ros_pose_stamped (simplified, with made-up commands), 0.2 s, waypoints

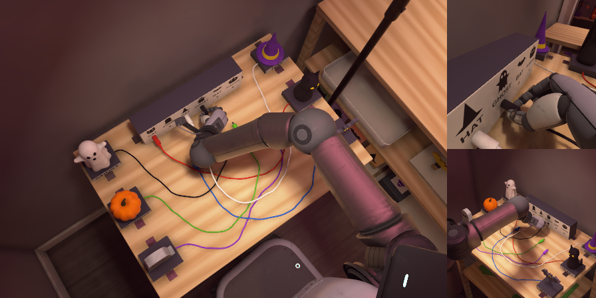R 615 -140 35, 65 -1 -76, -1 -100 -1, 1, tips 14 31 104, 13 51 106, 5 38 53, -8 37 47. Base. Camera 270 95 1064, 21 -19 -96, -63 -77 1
pose: {position: {x: 0.6151, y: -0.1397, z: 0.0349}, orientation: {x: -0.938, y: 0.008, z: -0.345, w: 0.000}}
gripper: {position: 0.0006}
thumb: {thumb_x: 0.0141, thumb_y: 0.0312, thumb_z: 0.1039}
index: {index_x: 0.0129, index_y: 0.0509, index_z: 0.1056}
middle: {middle_x: 0.0053, middle_y: 0.0378, middle_z: 0.0527}
ring: {ring_x: -0.0085, ring_y: 0.0366, ring_z: 0.0470}
base: {forward: 0.0000, left: 0.0000, turn_left: 0.000}

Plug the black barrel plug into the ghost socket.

pose: {position: {x: 0.6240, y: -0.1378, z: 0.0360}, orientation: {x: -0.937, y: -0.016, z: -0.348, w: 0.007}}
gripper: {position: 0.0000}
thumb: {thumb_x: 0.0186, thumb_y: 0.0553, thumb_z: 0.0928}
index: {index_x: 0.0186, index_y: 0.0240, index_z: 0.0928}
middle: {middle_x: 0.0052, middle_y: 0.0379, middle_z: 0.0527}
ring: {ring_x: -0.0085, ring_y: 0.0367, ring_z: 0.0470}
base: {forward: 0.0001, left: 0.0001, turn_left: 0.000}
